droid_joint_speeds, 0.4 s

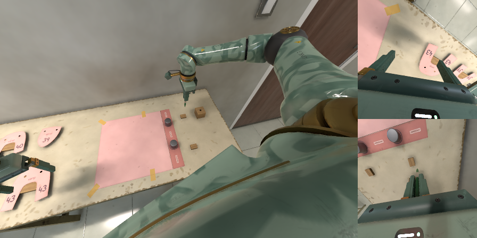R joints 93 55 -106 94 -118 85 -56, 487 -328 140, 1 0 -100, 94 -33 1, 10. L joints 66 60 -70 100 108 -105 72, 458 339 139, 0 0 -100, 0 100 0, 110. Torso joints 373. Base. Head -33 54. Camera 115 -40 600, 49 -32 -81, -55 -84 0

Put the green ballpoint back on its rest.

[0.02, 0.55, -0.06, 0.35, -0.08, -0.04, -0.17, 1.00, 0.00, 0.00, 0.00, -0.01, 0.00, 0.00, -0.01, 0.00, 0.000, 0.000, 0.000, 0.000, 0.00, 0.00]
